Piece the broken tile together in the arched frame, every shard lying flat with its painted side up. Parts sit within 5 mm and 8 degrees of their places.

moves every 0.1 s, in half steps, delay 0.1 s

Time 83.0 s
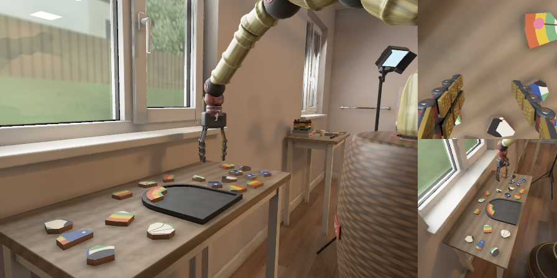C507 R503560528499600499594501534073e550431453

R562514595502468500500
R551516578502472500500
R534514551502480500500
R521510530502488500500
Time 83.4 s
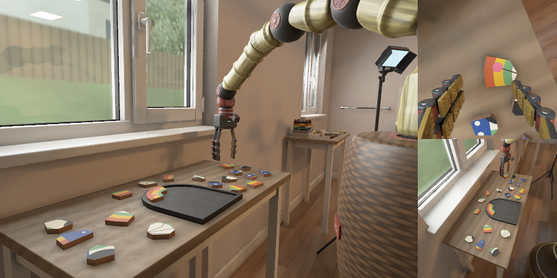C507 R517564550500600499583501556073e557448464

R511502511502494500500
R504498502
hold
hold
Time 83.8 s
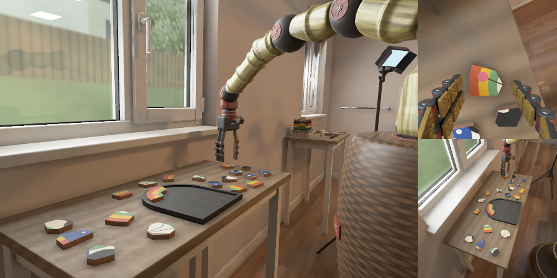C507 R519565553500600499581500559073e558450465

hold
hold
hold
R501494494
hold
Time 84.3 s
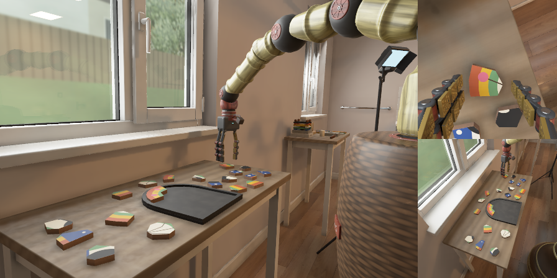C507 R519566553500600500581500559073e558450465

hold
hold
R500506496500502500500
R499518494500504500500
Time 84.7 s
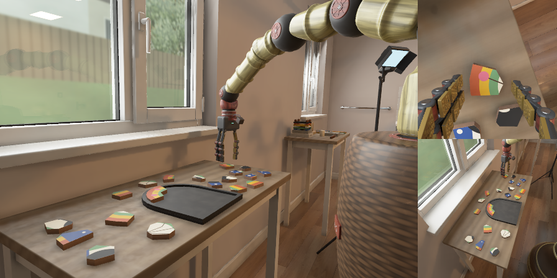C507 R519566553500600500581500559073e558450465

R499524492
R501518494
R502508496
R502504496502502500480
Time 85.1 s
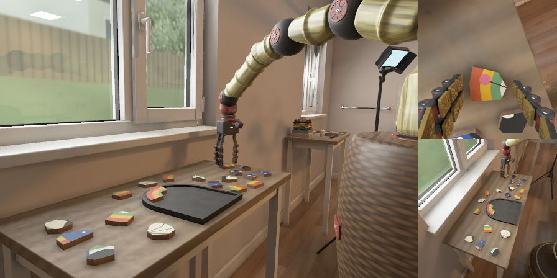C507 R518570552500600499582500557073e557453465

R502500498
R502500496
hold
hold
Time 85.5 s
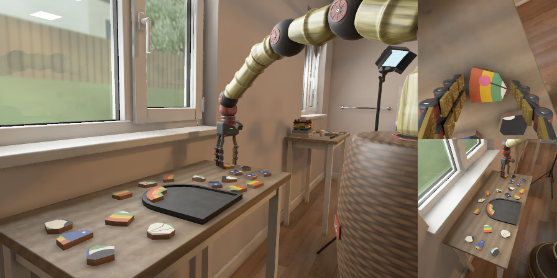C507 R518571552500600500582500557067e557454465

hold
hold
hold
R502496498500500502494
hold
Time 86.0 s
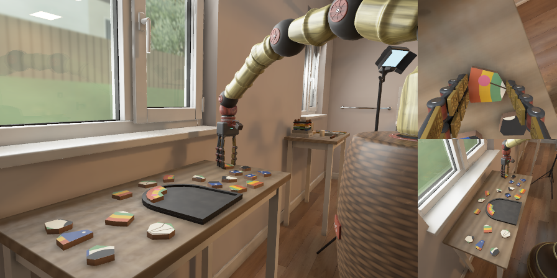C507 R518571552500600500582500557057e557454465

hold
R502496496
R502492496
R501480494500502500500
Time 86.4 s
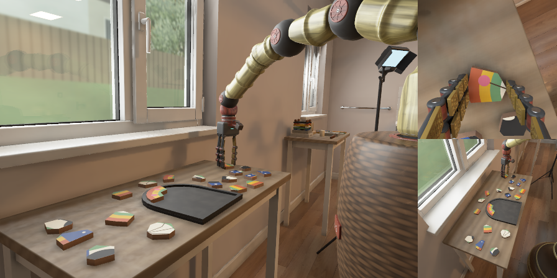C507 R518571552500600500582500557057e557454465

R497464490500506500500
R488450473500514500500
R476446448500522500500
R457452415500536500500
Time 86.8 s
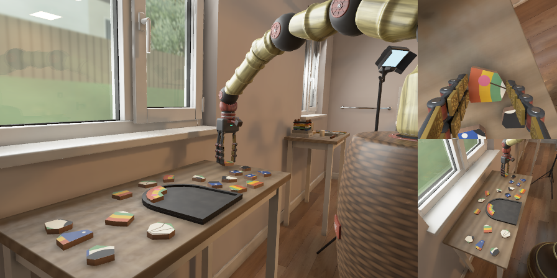C507 R517566550500600500585500553057e557448464

R441458391500550500500
R433476377498556500500
R433488375498558500500
R435498377498558500500
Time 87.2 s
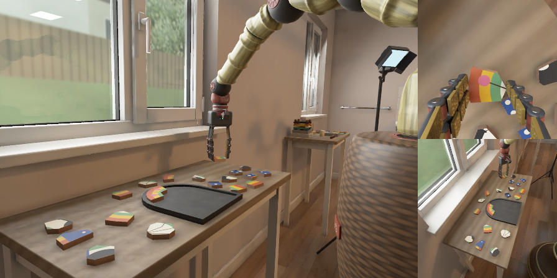C507 R507559531500600501597500524057e551430453

R434498379498558500500
R434496379498558502500
R433494377498558502500
R435494377500558502500
